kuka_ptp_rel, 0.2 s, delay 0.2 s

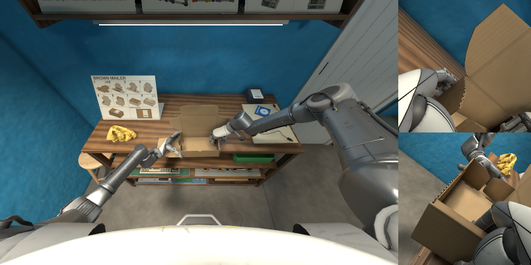R joints 73 42 -123 79 -5 21 67, 580 -113 839, 0 0 -100, 0 100 0, 4, tips 17 41 132, 24 60 133, 6 61 132, -11 63 129. L joints 11 29 -27 82 131 -32 -16, 569 92 861, -1 -100 -8, -100 1 1, 104, tips 6 33 119, 26 -132 120, 7 -132 123, -11 -132 119. Torso joints 854. Base. Head 0 52. Camera 129 -1 1546, 61 0 -79, 0 -100 0

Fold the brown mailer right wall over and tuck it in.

R: PTP_REL {A1 1.27, A2 -0.92, A3 -1.76, A4 0.10, A5 -0.18, A6 -1.06, A7 1.58}
R: GRIP(0.0)
R: SET_thumb({thumb_x -1.0, thumb_y 0.9, thumb_z -0.2})
